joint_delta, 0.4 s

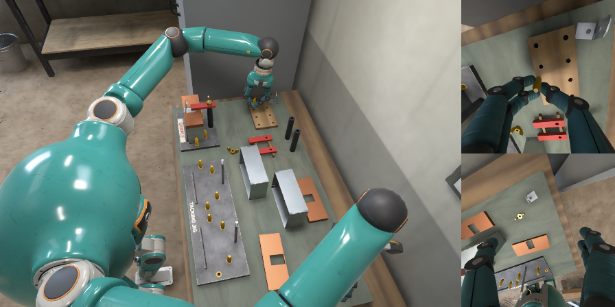R joints 127 56 -75 62 -78 105 -37, 613 -206 197, 0 0 -100, -27 -96 0, 126, tips 0 -75 146, 12 74 147, -12 74 147. L joints 116 85 -88 76 -75 94 4, 542 436 79, -10 1 -99, 97 -21 -10, 0, tips 0 10 145, 12 -12 148, -12 -4 145. Torso joints 388. Base. Camera 350 -397 854, 8 61 -79, 99 -11 1

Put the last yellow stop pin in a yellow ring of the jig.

R501500500499500501499500 L558489530650515546551499t500496498i500509497m500500500 B500500500
